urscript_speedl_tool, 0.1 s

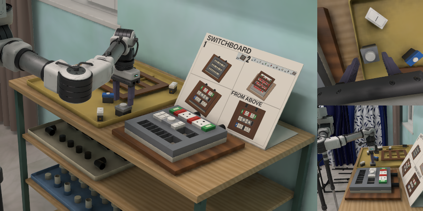R -90 753 1705, 0 100 0, -76 0 65, 57. Base. Camera 818, 2 41 91, 100 -5 0

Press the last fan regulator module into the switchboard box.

speedl(in_tool([0.000, 0.000, 0.060, 0.00, 0.00, 0.00]), a=5)
rq_move(123)
set_base([0.000, 0.000, 0.00])
